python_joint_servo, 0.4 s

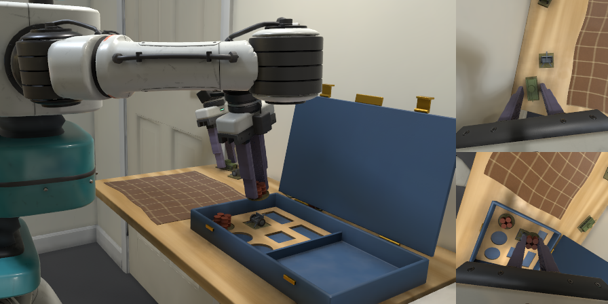R joints 95 48 -93 122 -99 84 -38, 432 -169 80, 22 2 -97, 90 39 22, 28. L joints 93 42 -104 78 -81 64 -33, 590 231 22, 17 -20 -97, -91 -41 -8, 45. Torso joints 277. Base. Camera -64 -913 364, 48 84 -23, 87 -49 3
right.servo_j([1.653, 0.835, -1.628, 2.127, -1.734, 1.462, -0.666])
right.gripper.move(0.028)
left.servo_j([1.626, 0.733, -1.822, 1.356, -1.412, 1.116, -0.568])
left.gripper.move(0.045)
torso.move(0.277)
base.move(0.000, 0.000, 0.000)

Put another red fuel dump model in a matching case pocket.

right.servo_j([1.651, 1.111, -1.609, 2.174, -1.569, 1.544, -0.908])
right.gripper.move(0.000)
left.servo_j([1.626, 0.732, -1.823, 1.356, -1.413, 1.116, -0.567])
